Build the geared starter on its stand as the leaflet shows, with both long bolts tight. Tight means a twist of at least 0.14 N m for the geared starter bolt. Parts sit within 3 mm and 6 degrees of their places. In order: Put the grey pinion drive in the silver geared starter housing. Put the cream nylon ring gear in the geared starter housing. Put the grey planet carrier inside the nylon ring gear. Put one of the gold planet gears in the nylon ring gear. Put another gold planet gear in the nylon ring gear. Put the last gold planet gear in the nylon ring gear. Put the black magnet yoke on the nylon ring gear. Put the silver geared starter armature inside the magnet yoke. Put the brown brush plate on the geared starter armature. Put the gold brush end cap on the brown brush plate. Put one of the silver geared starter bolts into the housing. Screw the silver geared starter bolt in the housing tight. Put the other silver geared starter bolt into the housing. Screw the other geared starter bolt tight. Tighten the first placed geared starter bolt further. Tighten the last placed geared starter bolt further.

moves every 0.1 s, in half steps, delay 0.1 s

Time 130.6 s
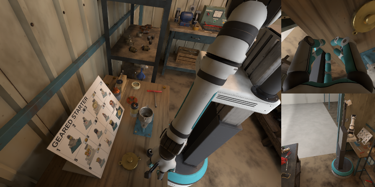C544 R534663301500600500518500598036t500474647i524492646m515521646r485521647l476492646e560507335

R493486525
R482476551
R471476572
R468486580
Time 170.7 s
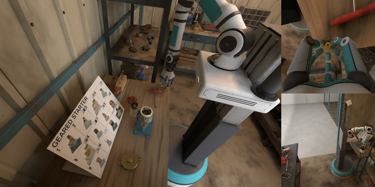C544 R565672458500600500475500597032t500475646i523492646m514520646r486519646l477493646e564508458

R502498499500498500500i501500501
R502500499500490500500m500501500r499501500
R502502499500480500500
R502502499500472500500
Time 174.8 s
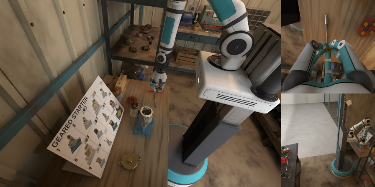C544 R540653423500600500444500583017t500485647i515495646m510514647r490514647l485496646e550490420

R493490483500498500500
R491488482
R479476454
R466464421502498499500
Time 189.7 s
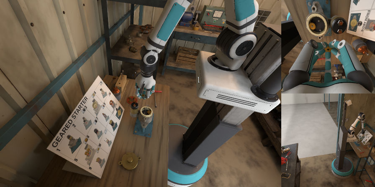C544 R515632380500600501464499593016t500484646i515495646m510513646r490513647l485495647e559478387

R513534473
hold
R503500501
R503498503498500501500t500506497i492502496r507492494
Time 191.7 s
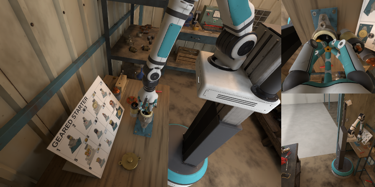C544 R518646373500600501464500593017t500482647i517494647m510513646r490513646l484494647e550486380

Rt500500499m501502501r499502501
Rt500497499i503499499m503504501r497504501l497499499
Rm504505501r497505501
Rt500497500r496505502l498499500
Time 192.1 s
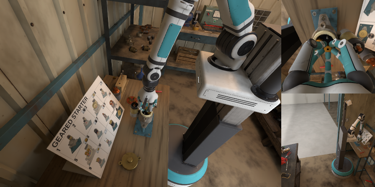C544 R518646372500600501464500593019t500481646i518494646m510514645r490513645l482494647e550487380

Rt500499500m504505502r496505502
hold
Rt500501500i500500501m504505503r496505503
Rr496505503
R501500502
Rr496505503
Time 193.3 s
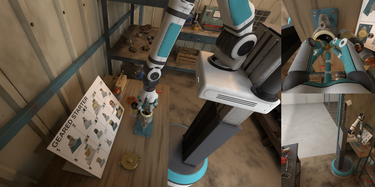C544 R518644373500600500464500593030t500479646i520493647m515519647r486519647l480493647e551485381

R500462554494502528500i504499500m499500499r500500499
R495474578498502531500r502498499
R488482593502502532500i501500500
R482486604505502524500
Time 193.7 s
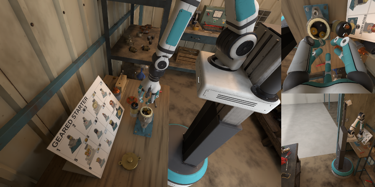C544 R517636383482598498466496594037t500474646i524492646m516522647r484522647l476492647e560478389

R476490611509502518500
R470494612513504521500
R467496611515506526500
R469498603517506530500
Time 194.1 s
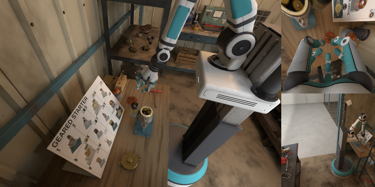C544 R511634405466594503469485594036t500474646i525492647m516521647r485521647l475492647e560477400

R468500595517504532500
R464502592518504527500
R456502593517506521500
R450502596515506511500
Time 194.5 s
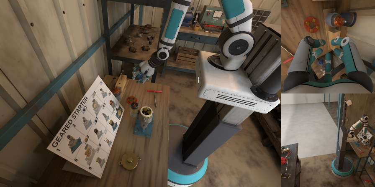C544 R503634427447584515477468592036t500474646i525492647m515521647r485521647l475492647e556482411

R447502597513506505500
R442502597510506503500
R439502594509504501500
R436502591509504501500
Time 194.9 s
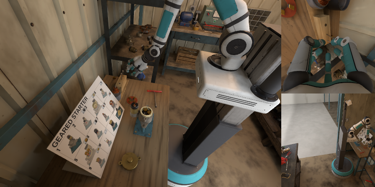C544 R491634448444579525482459589036t500474646i525492647m515521647r485521647l475492647e553487420

R435502585507504501500
R442502569505504502500
R455502553503504503500
R475500528
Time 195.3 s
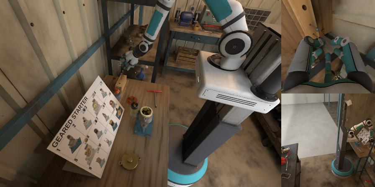C544 R477635466444577531485454588036t500474646i525492647m515521647r485521647l475492647e549494427

hold
hold
hold
hold
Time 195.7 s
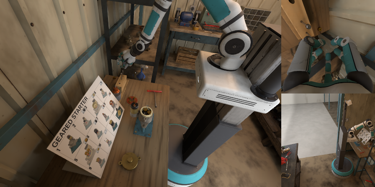C544 R474635470444576532486454588036t500474646i525492647m515521647r485521647l475492647e548496428

hold
R485512510494502491500
R469526519486504482500
R460536523482504477500
R460538525483506474500
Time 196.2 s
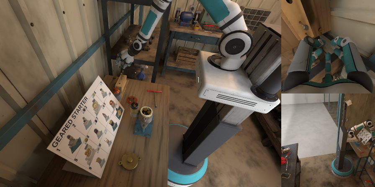C544 R471639472449581529485459590036t500474646i525492647m515521647r485521647l475492647e546499430

R460544525482506473500
R460550523480506472500
R463556521480508472500
R467560520480508472500
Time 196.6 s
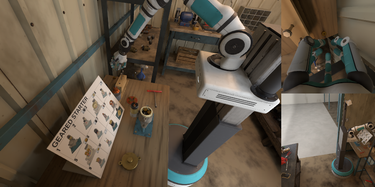C544 R462649477468593518482475595036t500474646i525492647m515521647r485521647l475492647e539512434

R476560514482506471500
R482556509485506474500
R488552507486506477500
R493548505488506481500
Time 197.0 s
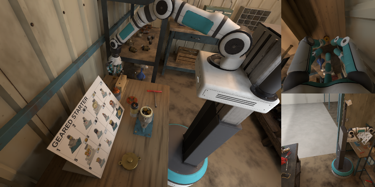C544 R457663480490599506484493598036t500474646i525492647m515521647r485521647l475492647e532535437

R497544503492504486500
R501526502
R502508499
hold
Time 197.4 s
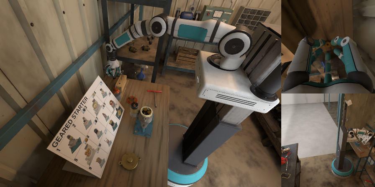C544 R456672480501600499486501599036t500474646i525492647m515521647r485521647l475492647e531554438

hold
hold
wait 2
R502496499
hold
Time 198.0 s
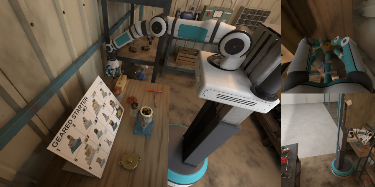C544 R456672480500600500486500599036t500474646i525492647m515521647r485521647l475492647e531554438

hold
hold
R504510498
R504524498
R504528498
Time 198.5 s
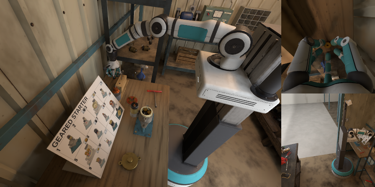C544 R456674480500600500486500599036t500474646i525492647m515521647r485521647l475492647e531555438

R504522498
R504512498
hold
hold
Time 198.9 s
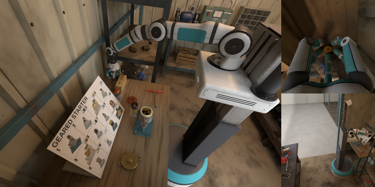C544 R456678480500600500486500599036t500474646i525492647m515521647r485521647l475492647e531560438

Rt500501500i499501500m498498499r501498499l502501500
Rt500504500i495502500m497495499r503495499l505502500
Rm497496500r503495500
Rt500504500i495501500m497496500r503496500l505502500
Rt500504500i495501500m497496500r503496500l505502500
Rt500504500i495501500m497496500r503496500l505501500
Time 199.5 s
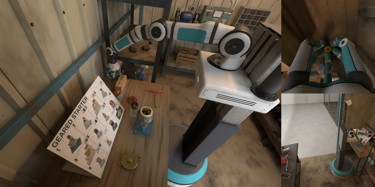C544 R456678480500600500486500599026t500478646i520494647m512517647r488517647l480494647e531560438

Rt500504500i495502500m497496500r503496500l505501500
Rt500504501i495502500m497496500r503496500l506502500
Rt500501500i497501499m499498499r502498499l503501499
Rt500503498i493502496m496494496r504494496l507502496
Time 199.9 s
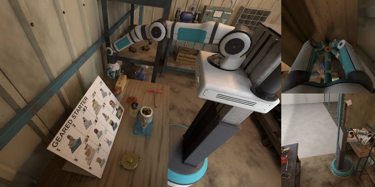C544 R456678480500600500486500599018t500482647i517494648m510514648r490514648l484495648e531560438

R502496499t500506496i489503493m494491494r506491494l511504493
R502476499m494492494r506492494
R503450497500502500500i490503494m495493495r506493495l510504494
R505422485500504500500i491503495
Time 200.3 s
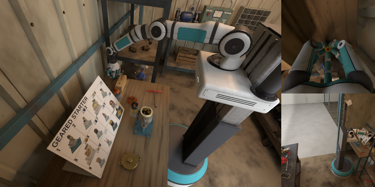C544 R456676480500600500486500599016t500483646i516495647m509513646r490512647l485495647e531558438

R508408473500504500500
R511404457500504500500
R515410442499506498500
R521418429499506498500
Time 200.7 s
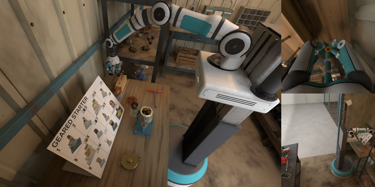C544 R457658474500600500489500599016t500483646i516495647m509513646r490513646l485495647e531536436

R525426423497506499500
R527432418498506501500
R530438414500504500500
R535446410499504498500
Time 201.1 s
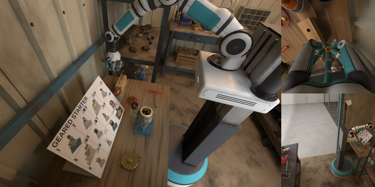C544 R462642458500600500494500600016t500483646i516495647m509513646r490513646l485495647e534514427

R537452410499506498500
R541456410499506498500
R543460409497506499500
R545464408497506499500
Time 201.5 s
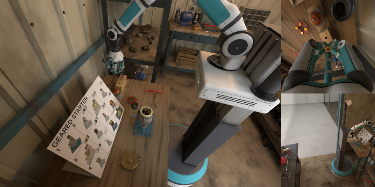C544 R469632438500600500497500600016t500483646i516495647m509513646r490513646l485495647e540499416

R547468408
R551472408500504500500
R554476409500506500500
R556480410497506499500
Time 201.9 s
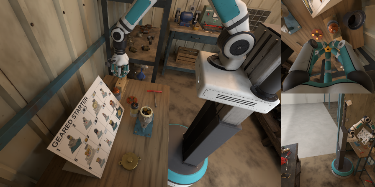C544 R479625418500600500501500600016t500483646i516495647m509513646r490513646l485495647e548488406

R556484410497506499500
R559488411
R561492412500504500500
R564500413500506500500i490502495m496493496r506494496
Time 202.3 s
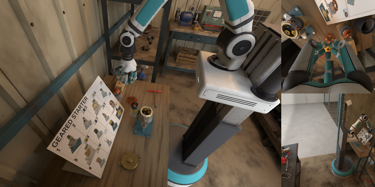C544 R491622398500600500505500600016t500483646i516495647m509513646r490513646l485495647e556480396

R565506415497506499500
R568514418497506499500
R568524423
R566542430500504500500
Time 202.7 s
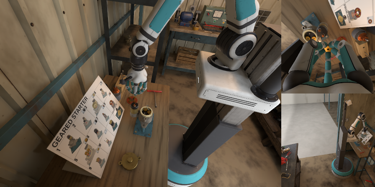C544 R504623379500600500509500600016t500483646i516494647m510513646r491513646l485495647e561476388

R559556439498506501500
R540560460497504499500
R521554483497504499500
R509532496
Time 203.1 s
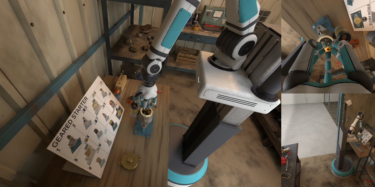C544 R516635366500600500512500599016t500483646i516494647m510513646r491513646l485495647e558480379

hold
hold
hold
hold
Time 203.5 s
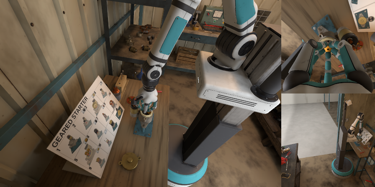C544 R517639365500600499514501599016t500483646i516494647m510513646r491513646l485495647e555482378

hold
hold
R501498502
hold
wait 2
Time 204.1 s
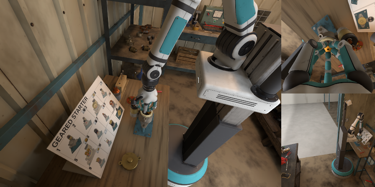C544 R517639365500600499514501599016t500483646i516494647m510513646r491513646l485495647e555482378

R503512503
R505526502t500506496i491503495m495494496r505493495
R503528503
R503522501
R503514501
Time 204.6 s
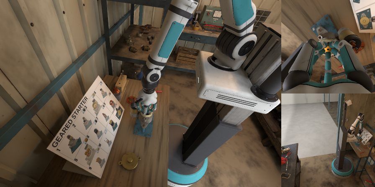C544 R517643365501600499514501599016t500483645i516495647m510513646r491513646l485495647e552485377

R503508501
R503504501
hold
hold
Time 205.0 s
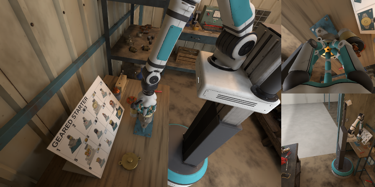C544 R517646365500600499514501599016t500483645i516495646m509513646r490513646l485495647e550487377

Rt500503499i495501498m498496498r503496498l505502497
Rt500499500i500500501m500499500r501500500l501500500
Ri501500500m501500500r500501500l499500500
Rm501501500
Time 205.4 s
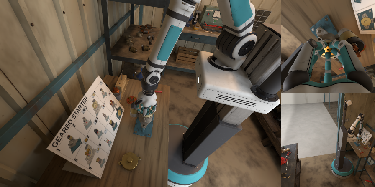C544 R517646365500600499514501599018t500483646i516495646m509514646r490513647l484495647e550487377

R503502503t500499500i502499500r500500499l500500499
Rm501501499r500501499l500500499
Rt500498500i503499501m501502500r499501500l499499500
Rt500498500i504499501r499501500l499499500
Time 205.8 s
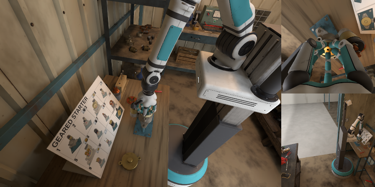C544 R517646365500600499514501599020t500482645i516495645m510515646r489515647l482495647e550487377

Rt500498500
Rt500498500i504499501
Ri504499502
R503498501i504499502
Rt500501500i505499502
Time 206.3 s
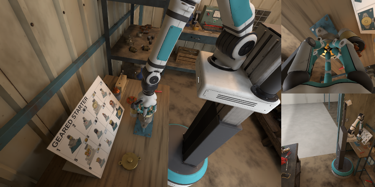C544 R517646366500600499514501599024t500479645i518494645m511516646r488516647l481494647e550487377

Rt500502500
Ri504499502
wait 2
R503478501501500502500t500497501i508498502m502503500r498503500l496499500
R501456502500498504500t500492501i513496502m505506500r495507500l492498500
R500442504495496515500t500489501i510497500m507509500r494509500l489497500
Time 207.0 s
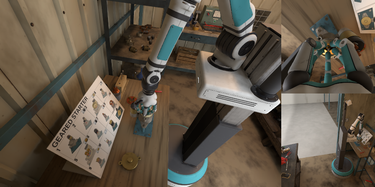C544 R517644365500600499514501599024t500480645i522493647m512517646r488516646l481493647e551486377

R497440510493494525500t500487501i508497499m508510500r493510500l488496500
R493440516491492532500t500488500i508497499m508510500r493510500l488496499
R484440519492492533500t500488500i509497500m507510500r493510500l488496500
R475446528498494531500t500489500i511496500m507510500r493510500l489496500
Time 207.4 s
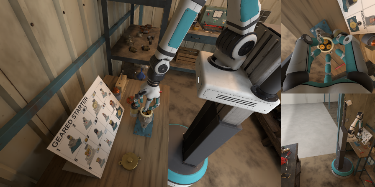C544 R515632367484598494509507599051t500466647i533489647m520527646r480527646l468490647e564476382

R468452533501494528500t500489500i511496500m507510500r493510500l489496500
R461454537502492525500t500489500i511496500m507510500r493510500l489496500
R451454548504490526500t500489500i510497500m506509500r493509500l489497500
R443456556505492528500t500493500i507498500
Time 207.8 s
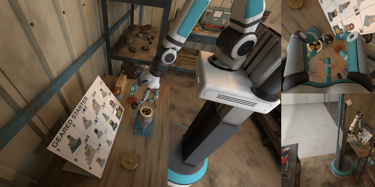C544 R508621373463593492501509600080t500451646i546485647m528539646r472539646l455485647e574470387

R439460557508494531500l496499500
R437466558510494530500
R434472559514494524500
R430476561516494517500m501500500
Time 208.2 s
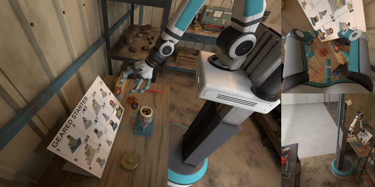C544 R494612384445583495494503600094t500445646i552483647m532545646r467544646l448483647e575469392

R427478564517494510500
R426478567517494506500
R424482568516494502500
R433486558513494499500
